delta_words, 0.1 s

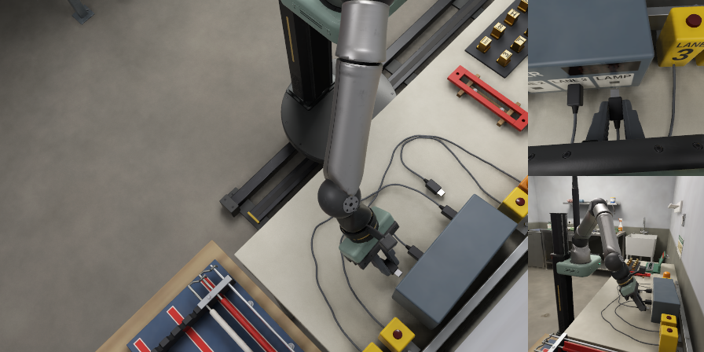R 104 1161 260, 42 83 -38, -67 0 -74, 17. Camera 1204, -12 92 37, 99 13 0

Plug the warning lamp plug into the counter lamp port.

R right 4 near 4 close 17
